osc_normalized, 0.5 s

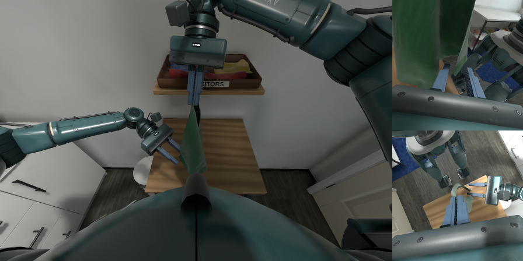R 370 6 415, -44 11 -89, 25 97 0, 2. L 345 61 197, -50 -76 -41, -83 55 0, 32. Base. Head 0 48. Camera 108 0 597, 67 0 -74, 0 -100 0

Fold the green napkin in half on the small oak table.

[0.000, 0.000, 0.000, 0.000, 0.000, 0.000, 0.95, -0.013, -0.022, -0.014, 0.000, 0.000, 0.000, 0.41, 0.000, 0.000, 0.000, 0.000, 0.000]
